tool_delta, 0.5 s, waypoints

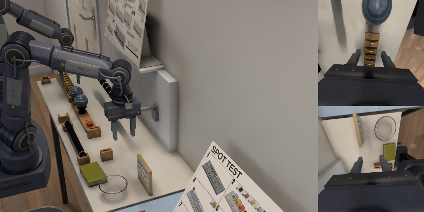R -129 774 1249, -1 100 0, -92 -1 -39, 50. L -428 873 1874, 0 100 0, -92 0 -40, 62. Base. Camera 954, -1 47 88, 100 2 0

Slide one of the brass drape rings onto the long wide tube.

R500500500 L500500509 B499500500
